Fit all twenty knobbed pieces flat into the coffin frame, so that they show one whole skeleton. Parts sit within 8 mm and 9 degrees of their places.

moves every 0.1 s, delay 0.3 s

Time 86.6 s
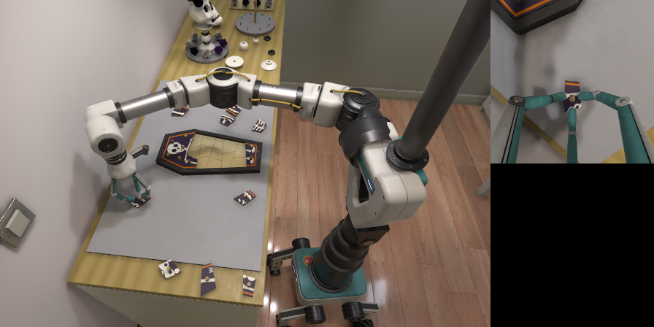C553 R407717381500600500518500402025t500481699i516509699m484509700e482647430

R502505499t500504500i496498500
Rt500504500i496498500
Rt500504499i494497498m507496498
Rt500512495i484491493m517490492
Rt500519492i476486488m526485487
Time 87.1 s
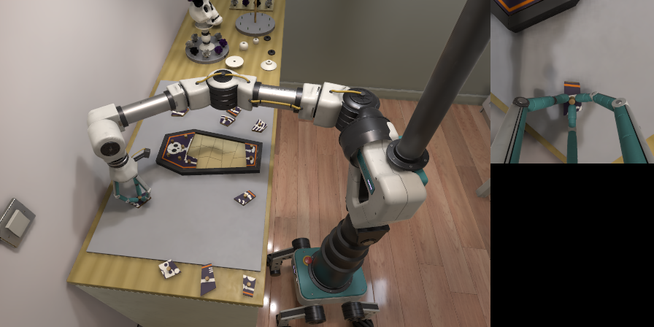C553 R407721381500600500518500402011t500487699i511506699m490505700e482649430

R501497499t500514495i481489492m519489491
R501494499t500512496i484490493m516491493
R502490499i482489492m518490492
R503484502500499501500
R506478506500498501500i483490492
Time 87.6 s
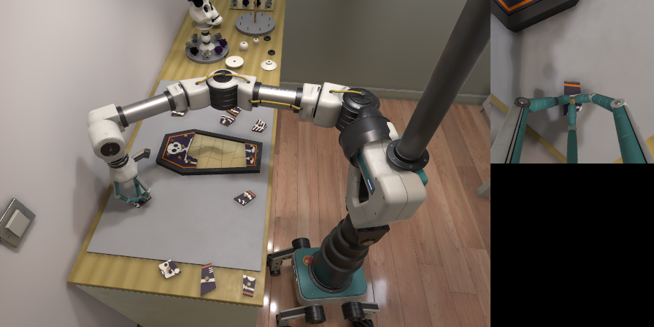C553 R407721381500600500518500402006t500490698i509505699m493504699e481649430

R512474515500495500500
R519475525500492500500
R528482539500487500500
R535489551500484500500
R540494559500482499500
